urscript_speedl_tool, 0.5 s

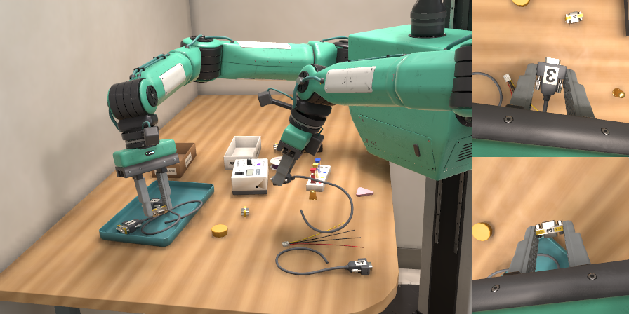R -181 448 936, 13 97 -20, -83 0 -56, 30. L 65 437 1025, -37 92 15, 38 1 92, 32. Base. Camera 557, -2 36 93, 100 7 0

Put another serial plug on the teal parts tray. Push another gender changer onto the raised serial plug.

speedl(in_tool([-0.164, -0.137, -0.140, -0.03, 0.00, 0.11]), a=5) # right
rq_move(255) # right
speedl(in_tool([0.206, -0.081, -0.014, -0.29, 0.12, 0.64]), a=5) # left
rq_move(203) # left
set_base([0.000, 0.000, 0.000])
